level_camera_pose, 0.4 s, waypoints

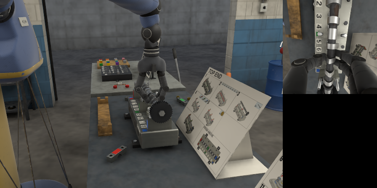R 38 346 981, 1 100 0, 99 -1 17, 15, tips 0 -20 175, 15 17 178, -15 17 178. Base. Camera 513, -1 31 95, 100 2 0
R509587495501600500599499517015t500500500i500500500m500500500 B500500500

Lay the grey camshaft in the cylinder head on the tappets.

R509588495501600500598499518000t500528486i500479490m500477490
